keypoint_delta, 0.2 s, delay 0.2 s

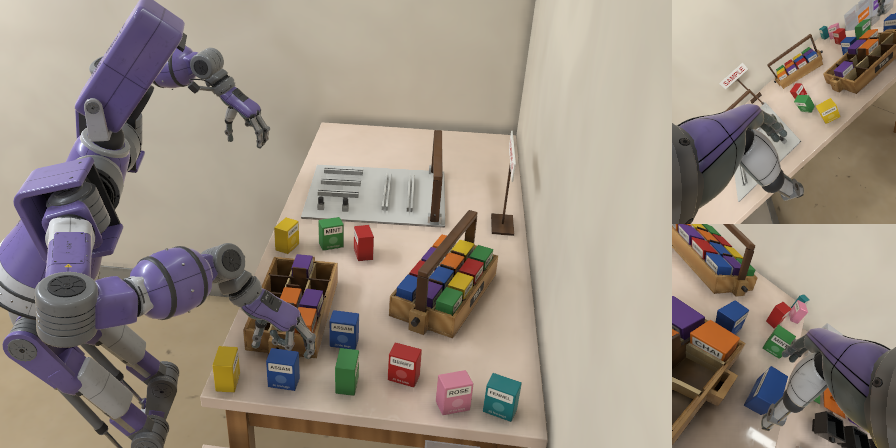R -107 965 1094, 0 100 1, 98 0 -20, 92, tips 15 -7 124, 24 100 126, 7 100 126, -10 40 66. L -244 841 1780, 0 100 0, -94 0 35, 74, tips 15 -2 124, 23 -91 125, 6 -91 125, -10 -40 66. Base. Camera 1064, 0 53 85, 100 0 0

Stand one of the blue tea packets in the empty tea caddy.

R499508500505499499496499500t500503500i500497500m499498500r500500500 L500500500496500502505500499t500500500i500500500m500499500r500500500 B500500500
